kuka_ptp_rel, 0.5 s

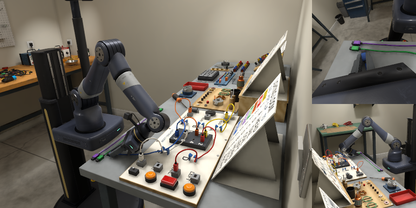R joints 15 53 75 -31 99 -29, 392 -209 16, -76 -32 -57, -38 92 0, 14. Torso joints 440. Base. Camera 924 -781 511, -46 81 -37, 88 48 -6

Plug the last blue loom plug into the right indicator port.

PTP_REL {A1 1.22, A2 -8.46, A3 0.34, A4 2.72, A5 0.77, A6 -2.10}
GRIP(0.0)
